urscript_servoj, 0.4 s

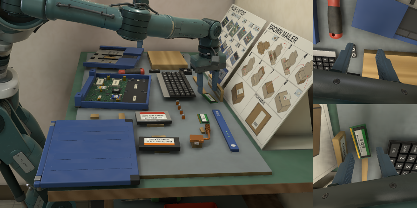R joints 79 27 -87 49 -94 76 -68, 629 -242 47, 8 7 -99, -100 -1 -9, 42. L joints 101 28 -110 88 -79 75 -146, 506 123 123, 0 0 -100, 38 92 0, 44. Torso joints 420. Base. Camera 3 -1402 506, 33 87 -37, 94 -34 3
servoj([1.3729, 0.4709, -1.5232, 0.8609, -1.6451, 1.3188, -1.1918]) # right
rq_move(157) # right
servoj([1.7649, 0.4842, -1.9267, 1.5304, -1.3829, 1.3138, -2.5413]) # left
rq_move(154) # left
set_torso([0.420])
set_base([0.000, 0.000, 0.0000])

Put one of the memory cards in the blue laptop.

servoj([1.3426, 0.4579, -1.5240, 0.8317, -1.6473, 1.2839, -1.2104]) # right
set_base([0.000, 0.000, -0.0003])
